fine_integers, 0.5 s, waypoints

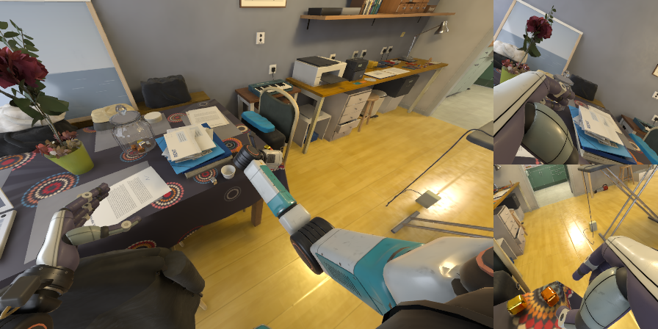R 607 -348 82, 70 -32 -64, -44 -90 -4, 22, tips 15 19 122, 15 76 123, 7 36 87, -9 31 78, -18 32 70. L 417 159 253, 57 -76 -30, -82 -50 -28, 93, tips 15 10 122, 21 -103 119, 4 -105 123, -13 -106 119, -28 -101 98. Camera 121 -31 570, 67 -27 -69, -38 -93 0
60688,-34847,8190,26321,-6398,12540,2186,1507,1925,12191,1528,7572,12311,651,3648,8724,-859,3141,7831,-1811,3207,7042,41749,15895,25255,18633,-13035,15839,9310,1496,974,12201,2128,-10339,11906,395,-10490,12290,-1257,-10562,11937,-2837,-10150,9842

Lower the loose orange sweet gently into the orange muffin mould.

65710,-38876,2878,24531,-9536,11730,2244,1517,1864,12213,1521,7542,12310,650,3647,8731,-872,3168,7765,-1758,3229,7086,41757,15888,25258,18633,-13038,15841,9310,1496,974,12201,2127,-10339,11906,395,-10490,12291,-1257,-10562,11937,-2837,-10150,9842
